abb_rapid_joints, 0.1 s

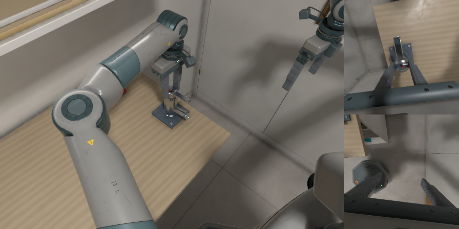R joints 8 110 9 125 -64 92 -145, 375 -471 204, 0 0 -100, 0 -100 0, 128. L joints 101 0 -88 73 -81 95 -95, 620 -111 134, 0 0 -100, -20 98 0, 45. Torso joints 586. Base. Camera 155 218 771, 48 -35 -81, -57 -82 2
T_ROB_R: MoveAbsJ [7.9,110.5,8.9,124.6,-63.6,91.8,-144.8], vmax, fine, tool0;
T_ROB_R: g_MoveTo 128.0;
T_ROB_L: MoveAbsJ [100.5,-0.3,-88.0,72.6,-80.5,94.6,-95.1], vmax, fine, tool0;
T_ROB_L: g_MoveTo 44.7;
Set_torso [586.4];
Set_base [0.0,0.0,0.0];

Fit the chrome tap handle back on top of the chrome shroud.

T_ROB_R: MoveAbsJ [7.2,110.7,9.2,124.3,-63.6,91.5,-145.0], vmax, fine, tool0;
T_ROB_L: MoveAbsJ [99.1,-0.2,-88.9,73.0,-81.6,93.5,-95.0], vmax, fine, tool0;
T_ROB_L: g_MoveTo 34.9;
Set_base [0.1,-0.1,0.0];
